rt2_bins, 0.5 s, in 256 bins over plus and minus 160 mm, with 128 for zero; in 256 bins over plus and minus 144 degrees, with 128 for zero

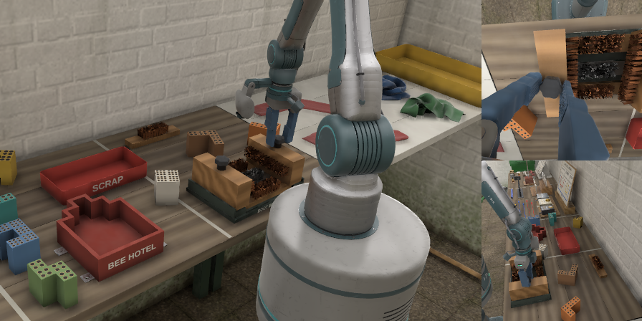R 406 -166 130, 0 0 -100, 29 96 0, 36. Base. Camera -559 900 843, 62 -62 -48, -66 -75 11

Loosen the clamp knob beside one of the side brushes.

0 114 123 128 128 128 185 183 128 128 128
